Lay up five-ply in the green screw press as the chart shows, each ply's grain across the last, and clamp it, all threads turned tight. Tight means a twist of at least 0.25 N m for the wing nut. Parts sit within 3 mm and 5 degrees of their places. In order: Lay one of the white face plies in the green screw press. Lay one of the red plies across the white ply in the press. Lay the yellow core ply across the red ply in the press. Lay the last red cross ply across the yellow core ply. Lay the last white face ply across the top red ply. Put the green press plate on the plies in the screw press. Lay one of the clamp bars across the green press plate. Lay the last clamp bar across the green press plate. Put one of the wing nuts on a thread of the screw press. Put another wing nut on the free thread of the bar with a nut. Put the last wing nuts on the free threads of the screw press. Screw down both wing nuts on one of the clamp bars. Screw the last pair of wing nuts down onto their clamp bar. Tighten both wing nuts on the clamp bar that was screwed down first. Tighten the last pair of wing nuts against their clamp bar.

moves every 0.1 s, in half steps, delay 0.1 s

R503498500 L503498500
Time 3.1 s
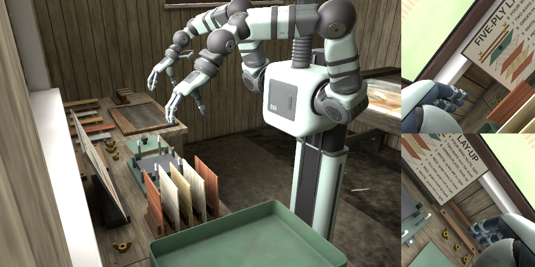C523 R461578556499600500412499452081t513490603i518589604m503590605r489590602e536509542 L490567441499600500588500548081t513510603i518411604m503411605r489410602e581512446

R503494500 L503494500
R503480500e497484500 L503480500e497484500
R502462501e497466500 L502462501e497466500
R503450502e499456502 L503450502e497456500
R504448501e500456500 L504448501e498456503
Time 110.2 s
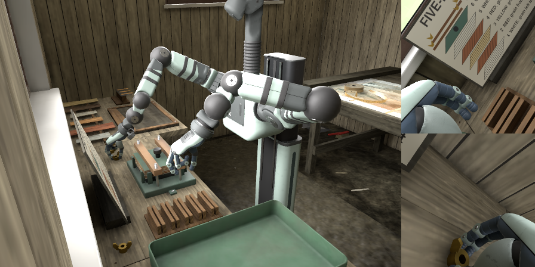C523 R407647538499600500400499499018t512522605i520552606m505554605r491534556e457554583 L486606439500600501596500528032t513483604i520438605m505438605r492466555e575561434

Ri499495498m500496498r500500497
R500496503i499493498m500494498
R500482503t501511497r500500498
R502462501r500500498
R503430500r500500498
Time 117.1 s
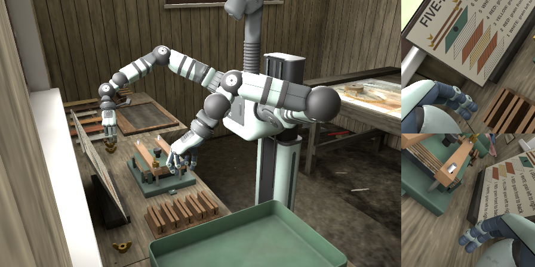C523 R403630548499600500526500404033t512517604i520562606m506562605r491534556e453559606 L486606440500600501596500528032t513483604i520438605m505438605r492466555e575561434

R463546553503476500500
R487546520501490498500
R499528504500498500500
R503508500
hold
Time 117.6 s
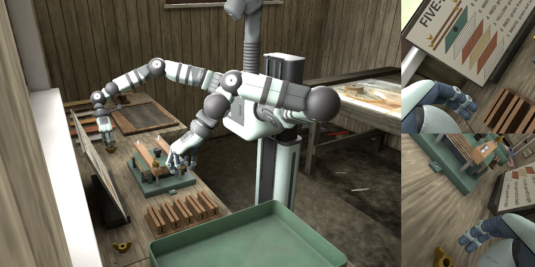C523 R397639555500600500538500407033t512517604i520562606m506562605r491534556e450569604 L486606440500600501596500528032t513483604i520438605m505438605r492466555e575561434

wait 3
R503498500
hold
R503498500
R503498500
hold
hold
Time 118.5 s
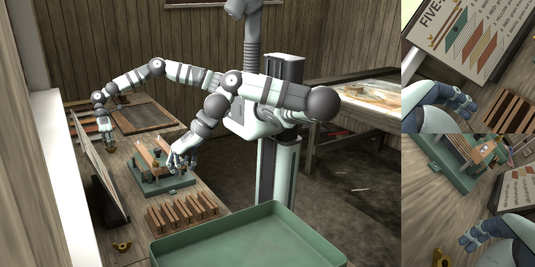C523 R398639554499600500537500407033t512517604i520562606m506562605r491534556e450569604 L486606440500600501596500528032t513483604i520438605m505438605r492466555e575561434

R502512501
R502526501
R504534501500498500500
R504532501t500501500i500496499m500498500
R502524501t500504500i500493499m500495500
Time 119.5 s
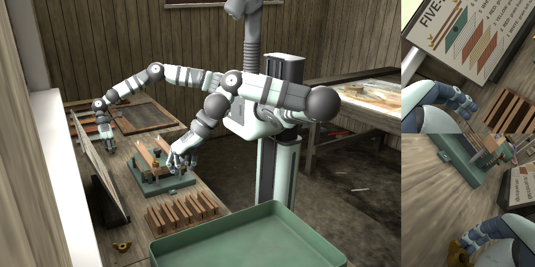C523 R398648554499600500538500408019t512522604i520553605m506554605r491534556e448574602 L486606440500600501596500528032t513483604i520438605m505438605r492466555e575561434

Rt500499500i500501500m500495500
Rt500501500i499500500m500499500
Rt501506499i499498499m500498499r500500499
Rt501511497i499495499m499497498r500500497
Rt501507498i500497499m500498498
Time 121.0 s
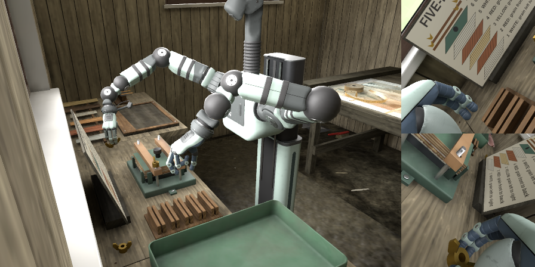C523 R407632547499600500501500400017t512523604i520552605m506552605r491534549e456556613 L486606440500600501596500528032t513483604i520438605m505438605r492466555e575561434

R552462460500558500500t501511497
R552462460500556500500i499494498r500501499
R552462460499556502500i499493498m500494498
R552462460499558502500r500501499
R552462460500558500500
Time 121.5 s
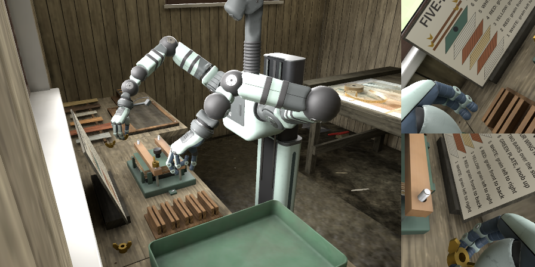C523 R421622536499600500451500413016t512524604i520552605m505552605r491535547e464545614 L486606440500600501596500528032t513483604i520438605m505438605r492466555e575561434

R552462460500558500500
R552462460500558500500
R551464461500556500500
R542480469500548500500
R530494478497534500500
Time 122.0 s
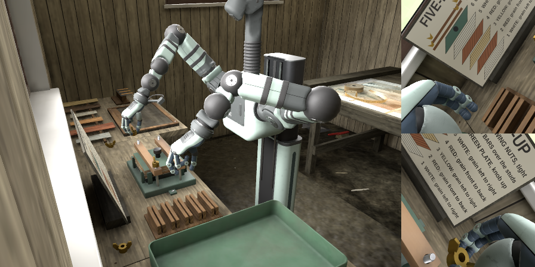C523 R434614526498600501415499447016t512524604i520552605m505552605r491536547e474532597 L486606439500600501596500528032t513483604i520438605m505438605r492466555e575561434

R516502490498518499500t501507499i499495498m500497499
hold
R500500503500502500500
Rt501509498
hold
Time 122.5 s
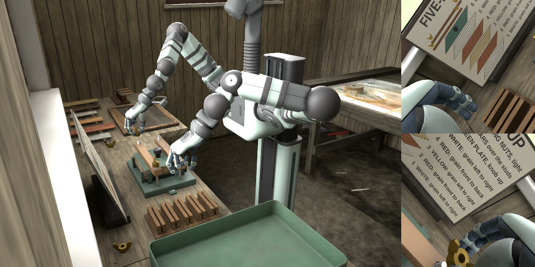C523 R435614524499600501411499455016t512523604i519552605m505552605r491536547e475531592 L486606440500600501596500528032t513483604i520438605m505438605r492466555e575561434

hold
R500502503
R502508504498500499500
R502516504498500496500
R501520506498500496500
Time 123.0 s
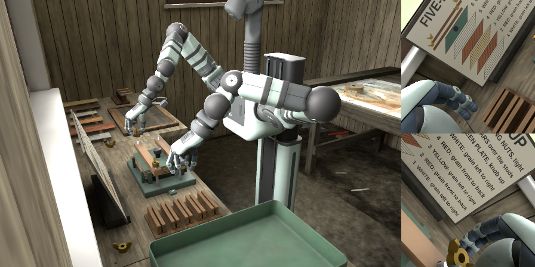C523 R436616524499600500411499455016t512523604i519552605m505552605r491536547e475531592 L486606439500600501596500528032t513483604i520438605m505438605r492466555e575561434

R499520504e482516501
R500520503e484514498
R500516503
R503514502
R502510501
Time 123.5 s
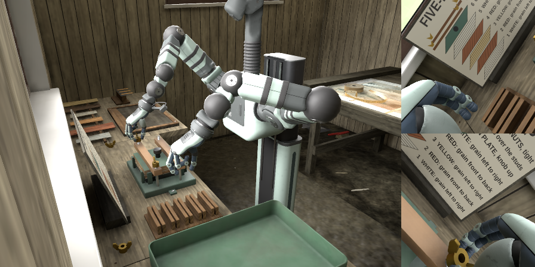C523 R436621525501600500411501455016t512523604i519552605m505552605r491536547e471535592 L486606439500600501596500528032t513483604i520438605m505438605r492466555e575561434

R500506503
hold
Rt501511498
Rt502512497i499495499m500496499
hold
R502500501t501509498i500496499m500497499 L497500500500498500500t500501500i500499500m500499500
R503498500t500503499i500498499m500499499 L483512489499486504500
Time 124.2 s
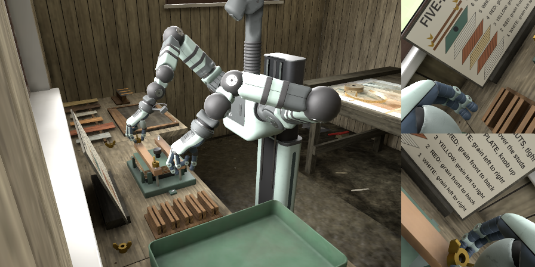C523 R436622525501600500411500455016t512523604i519552605m506552605r491536547e471535591 L486606439500600501596500529032t513483604i520438605m505438605r492466555e575561434

R503496500498500499500t500499500i500500499m500500499 L464526474501470508500
Ri500501500m500501500 L447538461501454511500
Rt500499500 L436548452502446514500
Rt500499500i500501500m500501500 L431552448499442517500
R502494501t500497500i500503500m500503500 L430552447499440517500
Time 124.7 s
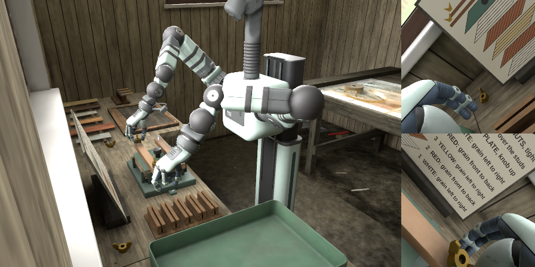C523 R436622524501600499411501455020t512521605i520553605m506554605r491536547e471535592 L471617428489599500576508564033t513483604i520437605m505437605r492466555e561560435

R500480503t501494500i500507500m500509500r500499502 L428552449499440517500e395512517
R493466512500506500500t501499500i500502500m500504500r500499504 L428554449499440517500e390524523
R469476536502522501500t501498500i500504500m500504500r500499504 L430554450499440517500
R443498562502540501500t500498500i500504500m500503500r500499505 L430552450500442516500
R426520581500554500500t500498500r500499505 L438552459500450513500
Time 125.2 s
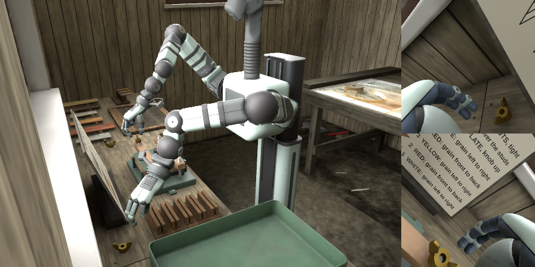C523 R429617531501600500405500469030t512517605i520559605m506560605r491534551e473533594 L452631414477597492530515594033t513483604i520437605m505437605r492466555e532566442

R417530590500562500500 L454552468499460512500
R417532592502564501500 L475532483499478507500
R418532594502564501500i500501500r500500501
R420532592502564501500
R418534591502562501500e459550481
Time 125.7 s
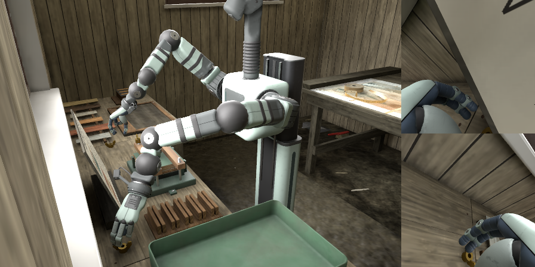C523 R407626555500600499404501527034t512516605i520562605m506562606r491534555e465540592 L445639409474596487511516598033t513483604i520437605m505437605r492466555e521572448

R423538585503558502500e458556479
R433542575502552501500
R460546545500532503500
R486546517500512503500
R502530504
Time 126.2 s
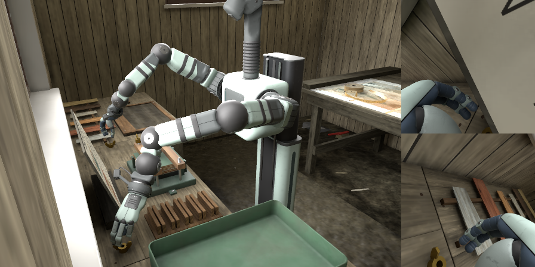C523 R392638570499600500419499559034t512516605i520562605m506563606r491534555e457553588 L445639409474596487512516598033t513483604i520437605m505437605r492466555e521572448

hold
hold
hold
R500512500500500500500 L502512501502494501500
R500526500500502500500 L502526501502490501500
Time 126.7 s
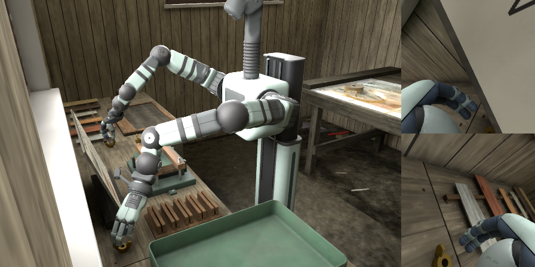C523 R392640569499600500419499559034t512516605i520562605m506563606r491534555e456554588 L445639409474596487510516598033t513483604i520437605m505437605r492466555e521573448

R500534500 L502534501502492501500
R502532501t500502500i500499500m500498500 L502532501t500499501i500502500m500502500
R503522500t500505500i500496500m500494500 L503522500t500496501i500505500m500505500
R504512501500500500500t500505500 L504514501i500505500m500505500
R502504501t500505500i500496500m500494500 Lt500494500i500505500m500505500
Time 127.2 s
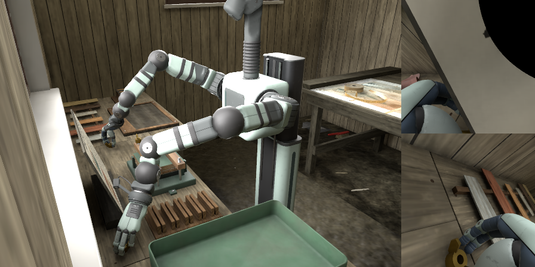C523 R392647569499600500420499560027t512520605i520560605m506558606r491534555e454558586 L445647409474596487506515599027t513481605i520441605m505441605r492466555e519577449

R502502501t500505500i500496500m500494500 Lt500494500i500505500m500505500
Rt500504500i500496500m500494500 Lt500494500i500505500m500505500
Rt500504500i500496500m500494500 Lt500495500i500505500m500505500
Rt500499500i500496500m500499499 Lt500499500i500501500m500506500
Ri500496500 Lt500496499i500502499m500501499
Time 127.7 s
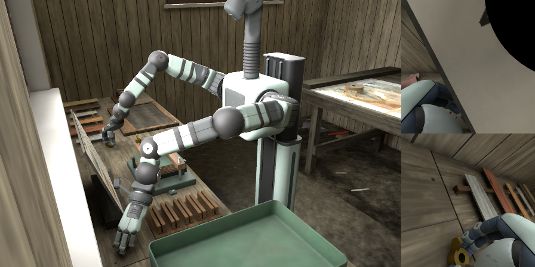C523 R392647569499600500420499560018t512523605i520554605m506553606r491534555e454558586 L445647409474596487506515599018t513477605i520446606m505447606r492466555e519577449

Ri500495500 Lt500491498i499504499m500502499r500500499
Rt500503500i500500499m500499500 Lt500487496i499506498m500503497r500500497
R502496501t501508498i500499499m499497499 L502498501t501486496m500505498
R502482501t501513497i499498499m499495499r500500498 L502482501i499507498m500506498
R506464499500498500500t502513497i499495499m499494498 L503462505500502500500m500506498r500500498
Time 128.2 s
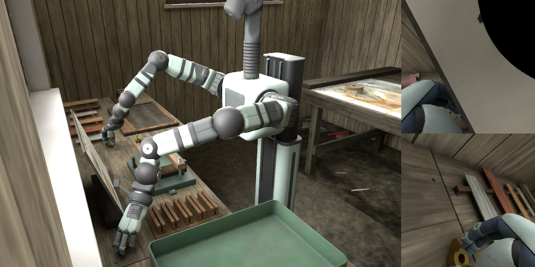C523 R392646569499600500420499560016t512524604i520553605m505552605r491534555e455558586 L445646409474596487506515599016t513475605i520446605m505447605r492466553e519577449

R524446489500486500500t501508498i499495499m500496498r500500497 L513446523500514500500r500500498
R547438476500472500500 L524442547500528500500t501489497m500505498r500500498
R572442460500458500500t500507498m500496498r500500498 L536446574500544500500t501491498i499506499r500500498e576460458
R590450451500446500500r500500498 L544456593500556500500r500500498
R596456446500440500500 L546462600502560501500r500499498
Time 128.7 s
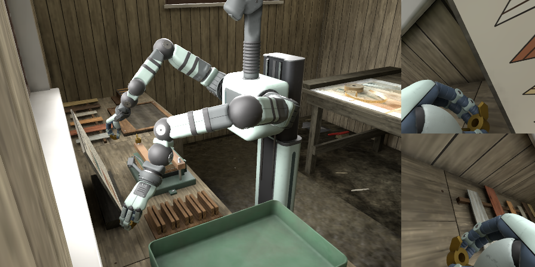C523 R406633561499600500406499534016t512524604i520553605m505552605r491534551e463543594 L451633423471596495535516592016t513475605i520446606m506447605r492466550e535566441

R596458446500438500500r500500498 L545462602502562501500t501488497i499506498r500499498
R596458446500438500500e533464539 L543464603502562501500t501487496
R596458446498440499500 L542464602501562498500t502486496i499506498r500499499
R596458446500440497500r500501498 L542462602501564498500m499505498r500499499
R596458446501438498500t501509498m500495499 L543462603503564500500t502487496
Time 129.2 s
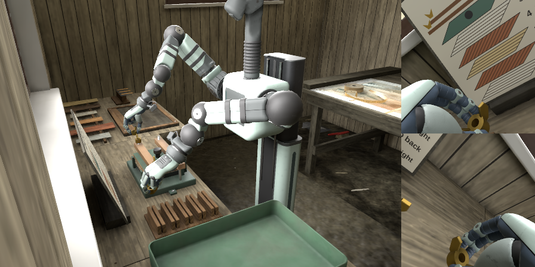C523 R432622547499600500402499478016t512524604i520553605m505552605r491534549e473533604 L463623450473596511579516559016t513475605i520446606m505447605r492464548e556563434

R596456446500438500500t501511497i499494498m500495498 L543462603502562501500
R595460448498440499500r500501499 L541460603500562500500
R578474457498452499500 L541462603501562498500e527504495
R556492471501464498500t500509498i499495499r500501499 L539464599503560500500e517506498
R531500484501480498500t500508498i500496499m500497499 L532480582503550500500
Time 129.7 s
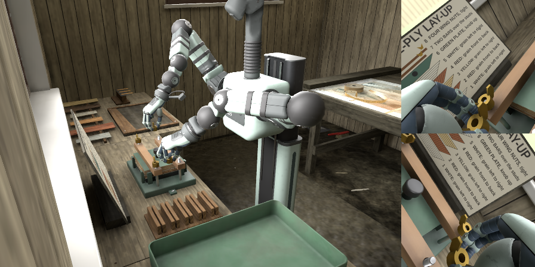C523 R453614535499600501424500435015t512524604i520553605m505551605r491536547e479529609 L474614478483596524599516507015t513475605i521446606m505447605r492464547e566564433

L524494560500538500500
L516500535500522500500
hold
hold
hold
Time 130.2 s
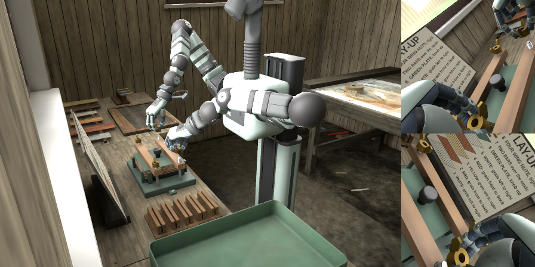C523 R454614534499600501426500433016t512524604i520553605m505552605r491536547e479529609 L478613486488596527598516489015t513475605i521446606m505447605r492464547e566564433

Li498508498
hold
hold
R500500503
L500500500
hold
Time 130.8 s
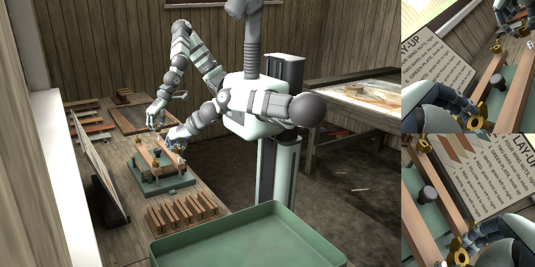C523 R454615534499600501425500433016t512524604i520553605m505552605r491536547e479530609 L478614486488596527598516489016t513475605i520446606m505447605r492464547e566564433

hold
hold
R502502504 L503502502
R502506504499500502500 L503506502
R503514502 L506514502498500499500
R503520502497500500500 L507520501t500488496
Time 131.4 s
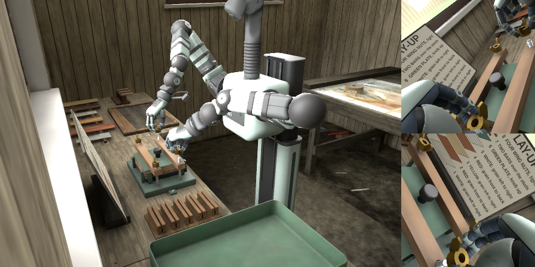C523 R454616534499600500425499433016t512524604i520553605m505552605r491536547e478530608 L478615486488596526598515489016t513475605i520446606m505447605r492464547e566564433

R503520502 L506522499498500499500
R502518501t502508498 L504520501
R502516501 L503516502
R502514501 L503512502
R500510503 L502508501
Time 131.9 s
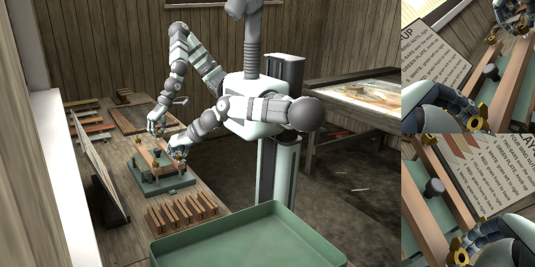C523 R455621534499600499425499433016t513524604i520553605m505552605r491536547e475532606 L479621486489596526598515489016t512475604i520447606m505447605r492464547e566566432

R500506503 L502506501
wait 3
Rt500504499i499498499m500498499 Lt501494499i500504499m500503499
R502498501t500501500i500500501m500500501 L502498501t499500500i500501500m500500501
Rt500499500i500501500m500501500 Lt500501500i500499500m500499500
Rm500501500
Rt500499500i500501500m500501500 Lt500501500i500499500m500499500
Rt500499500i500502500m500502500 L502498501i500499500m500499500
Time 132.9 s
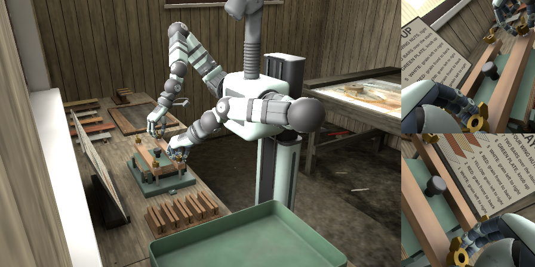C523 R454622534499600499425499433019t512522605i520554605m505553605r491536547e475532606 L479621485489596526598514489019t512477605i520445606m505446606r492464547e566567432

R502492501t500495500i500505500m500506500 L502488501t500505500i499495500m500494500
R502484501t500494500i500507500m500508500r500499504 L500478503498498499500t500507499i499493499m500493499r500501504
R499472502500502500500t500495500 L498468503495490496500t500506500r500502505
R493462502500506500500t500498500m500504500r500500505 L495466503491482493500i500497500r500502506
R486462502500514500500r500499505 L492472504483470489500m501499500r500501505
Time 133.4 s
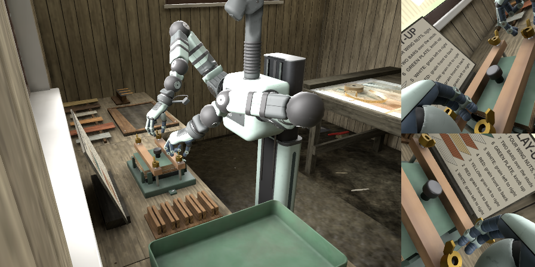C523 R454617534499600500424499435032t512516605i520561606m505561605r491535551e478530608 L478616485490597522599511495032t512483604i519438605m505439605r492466552e563561434

R479468501500520500500r500499504e510490490 L489480504478460485500t501500500
R484480500500516500500r500499503 L488486503477458484500r500500502
L486488502480460487500e428432568
R500498503r500500501 L490490503485470490500e447454555
L496492502489482494500e466472537
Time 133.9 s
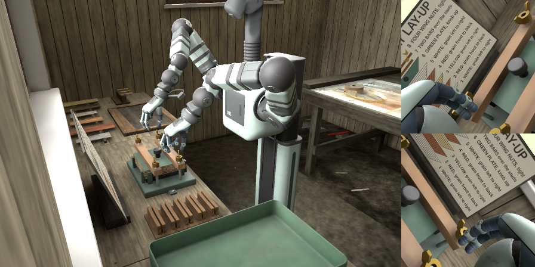C523 R450612534499600500418499443032t512516605i520561606m505562605r491534555e480528607 L475612485498600502596501528033t513483604i519438606m506439605r492466555e547542449

L502496501494492498500e482488519
hold
hold
hold
hold
Rt513505500i500508500m500504501r500500501
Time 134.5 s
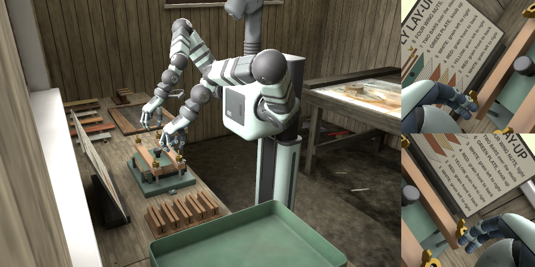C523 R451612534499600500418499443032t512516605i520561606m505562605r491534555e480528607 L475612485499600500595501532033t513483604i519438606m506439605r492466555e545540452

Rt535523493i501529496m500522503r500499513
Rt544540480i502549485m500543498r497521540
Rt533553467i502547479m499555485r495564540
Rt506553462i501530482m498545479r494583517
Rt488538472i500513489m499523485r496568493
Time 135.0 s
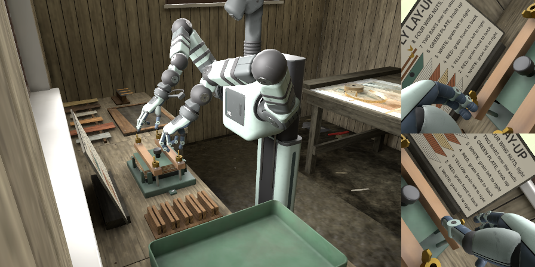C523 R451612534499600500418499443035t561567576i523614588m504616597r487585602e480528607 L475612485499600500595501532033t513483604i519438606m506439605r492466555e545540452

Rt487520485i500506494m499509493
Rt493503499i497494505m500498502r500511492
Rt498489508i492469520m499467515r501484509
Rt492476512i492440524m500426504r503441510
Rt482465508i495433514m501420475r506418483
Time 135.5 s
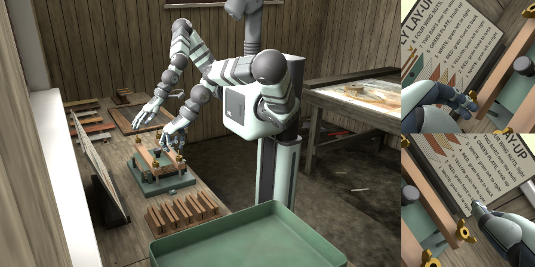C523 R451612534499600500418499443003t546577571i515593603m503592605r486598598e480528607 L475612485499600500595501532033t513483604i519438606m506439605r492466555e545540452

Rt474462498i499448502m502444458r505436460
Rt478472494i501474497r504470461
Rt488484495i500494498
Ri499500500r500499494
Rt497498499i500498499r500500496
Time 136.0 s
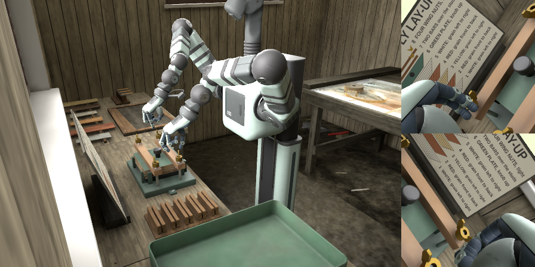C523 R451612534499600500418499443000t521538569i514542605m505536563r492533559e480528607 L475612485499600500595501532033t513483604i519438606m506439605r492466555e545540452

Rt499499499i500499500 Lt513495500i501493500m500496501r500500501
Rt499499499i500499500 Lt534478494i502472496m500484503r500501513
Rt498499499r500500499 Lt544460481i503452484m499455497r497479540
Lt532447467i502453479m498441484r494436541
Lt504445461m498455483r494417518
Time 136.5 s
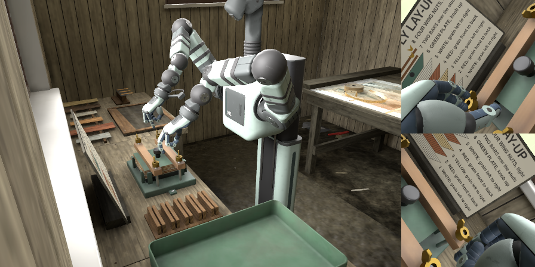C523 R451612534499600500418499443000t518537568i514540605m505536563r492534556e480528607 L475612485499600500595501532041t557450590i522395595m505399605r489451593e545540452

Lt491463472i500488491r496428489
Lt493484487i500495495m499492493r500471487
Lt497500501i497506506m500501500r500492494
Lt498512509i492530519m499535515r501519511
Lt489523512i492559523m500575503r503556510
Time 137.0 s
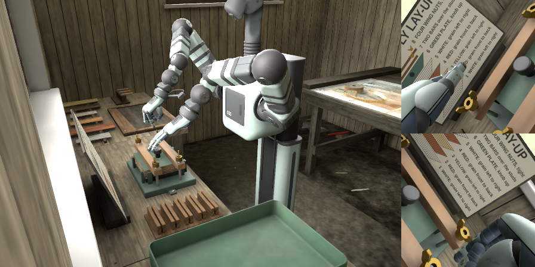C523 R451612534499600500418499443000t518537568i515540604m505536563r492534556e480528607 L475612485499600500595501532019t552418566i519390592m503383596r486387590e545540452

Lt478533508i495566514m502581472r505579483
Lt471536497i499552502m502554461r505563461
Lt478528495i501527497r503531460
Lt487515494
Li500503499m500501495
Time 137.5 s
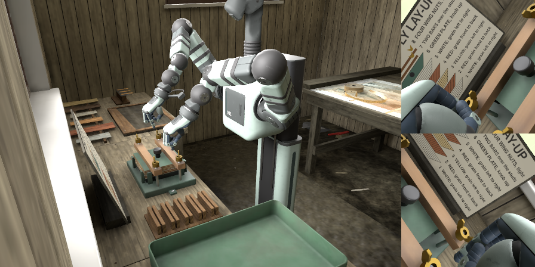C523 R451612534499600500418499443000t518537568i515540604m505536563r492534556e480528607 L475612485499600500595501532000t522460571i514457606m505463567r492467560e545540452

R502502501 L502502501t498501498i500503499m500500496r500500496
R499520504 L499520507t499501499
R497538508 L500538513t499501499r500499497
R495538509 L500536513t499501499
R499526512 L503526512
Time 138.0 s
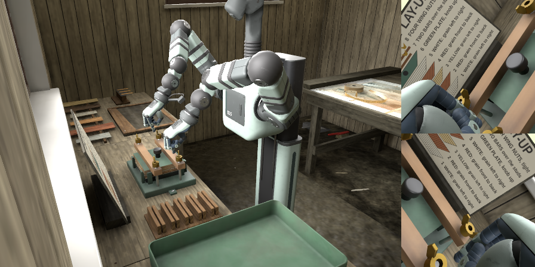C523 R450618535499600500418499443000t518537568i515540604m505536563r492534556e477530606 L475617487499600500595501532000t519462568i514460605m505463563r492466556e542541452

R508512522 L514512521t499500499
R516502531 L525502527500500500500
R532498530 L541498519
R546498519 L550498504
R550498491502500501500 L546498478
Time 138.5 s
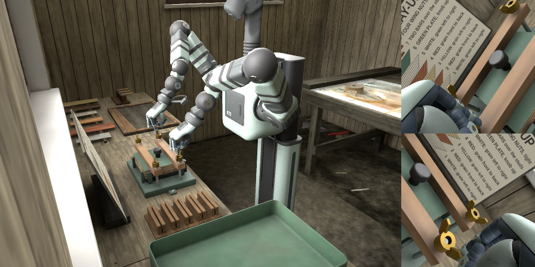C523 R455620541499600499418499443000t518537568i514542605m505536563r492534556e479529609 L481620491499600500595501531000t518463567i514458605m505463563r492466555e542539454

R544498466 L532498456
R524500450i500498499 L507500447
R499500446 L481502450e516534467
R471502456 L459502468i500499500e488526486
R452502477i499503501 L448502492i500499500e468510505
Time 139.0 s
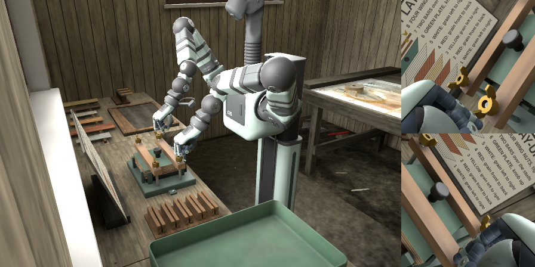C523 R459620531499600500418499443000t518537568i515537603m505536563r492534556e481527598 L482620480499600500595501532000t518463567i515462604m505463563r492466555e549544447

R448502508i499504502 L453502521e453496524
R454500532i499505502 L467500545e450488534
R476500550i500503501 L494498556500500500500
R498498557i499504501 L517498556
R527498549i500502501e507502543 L540498539i499498501
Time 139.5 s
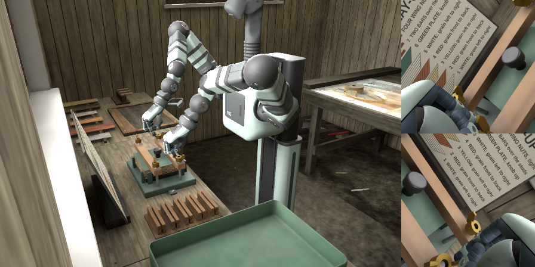C523 R449621537499600500418499443000t518537568i515541605m505536563r492534556e476530606 L475620488500600500595501532000t518463567i515461604m505463563r492466555e539542454

R546498532i499502500 L555496518i499498501
R556498501i500498500 L554498489i499497501
R553498475i501495499 L543500465i500499500
R533498455i501495499 L518500448
R509500443i501495498 L492500445
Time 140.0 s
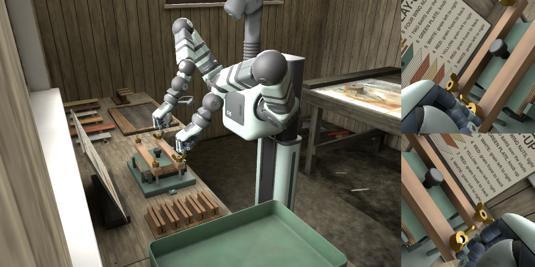C523 R460620537498600500418499443000t518537568i514542605m505536563r492534556e481527602 L485620485499600500595501531000t518463567i514459605m505463563r492466555e548542449

R481502450i500497499 L465502460i499497501
R460504466 L451504479e475518496
R448504495 L448504508i499497501e456506514
R448502520i499504501 L457502535i500499500e446494529
R464500543 L479500552
